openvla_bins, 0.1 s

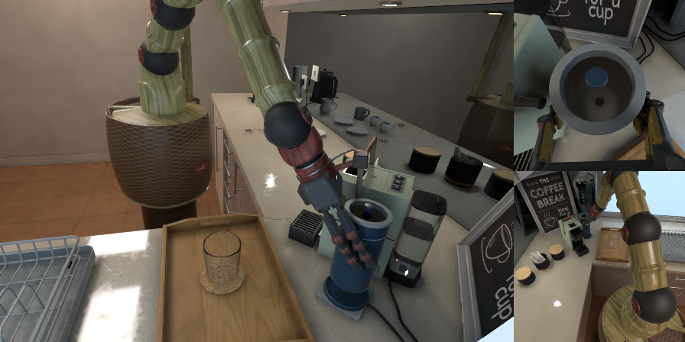R 204 144 554, 54 81 23, -27 43 -86, 81. Camera 520, 5 -88 -47

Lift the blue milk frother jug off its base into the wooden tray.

128 125 127 128 128 128 116
